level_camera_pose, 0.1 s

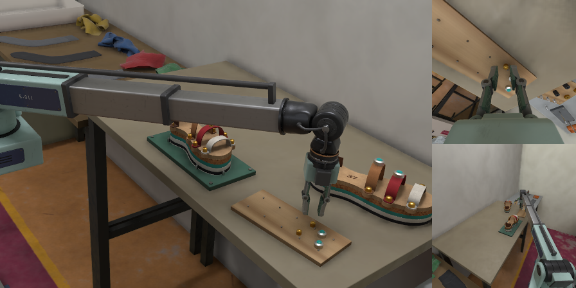R 280 736 1063, -1 100 0, 100 1 -7, 24. Base. Camera 795, 3 48 88, 100 -7 0
R570684516499600500600501493024 B500500500

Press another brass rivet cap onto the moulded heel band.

R571686515500600500600500495024
